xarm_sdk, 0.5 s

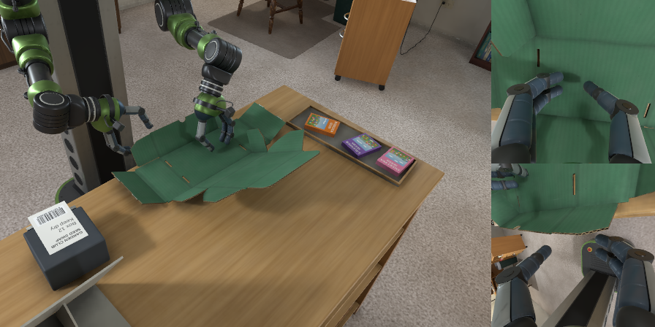R 373 -123 43, 23 55 -80, 4 -83 -56, 66, tips 0 -42 145, 12 41 146, -12 41 146. L 519 34 32, 25 6 -97, -5 -100 -8, 30, tips 0 24 145, 12 -23 146, -12 -23 146. Base. Camera 1101 -571 746, -45 57 -68, 73 68 9
right.set_servo_cartesian([372.7, -122.6, 43.1, -145.1, -12.0, -5.7])
right.set_gripper_position(444)
right.move_thumb(0.0, -42.1, 145.4)
right.move_index(11.5, 40.6, 146.4)
right.move_middle(-11.5, 41.2, 146.4)
left.set_servo_cartesian([519.4, 34.1, 31.8, -175.3, -14.1, -4.2])
left.set_gripper_position(203)
left.move_thumb(0.0, 24.4, 145.3)
left.move_index(11.5, -23.0, 146.4)
left.move_middle(-11.5, -22.8, 146.4)
base.move(0.0, 0.0, 0.0)

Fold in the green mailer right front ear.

right.set_servo_cartesian([392.3, -122.2, 56.0, -145.1, -12.1, -6.4])
right.set_gripper_position(443)
right.move_thumb(0.0, -42.7, 145.2)
right.move_index(11.5, 40.5, 146.1)
right.move_middle(-11.5, 41.7, 146.2)
left.set_servo_cartesian([520.0, 34.5, 15.3, -175.2, -14.1, -4.2])
left.set_gripper_position(204)
left.move_thumb(0.0, 23.6, 146.1)
left.move_index(11.5, -22.6, 147.0)
left.move_middle(-11.5, -23.0, 147.0)
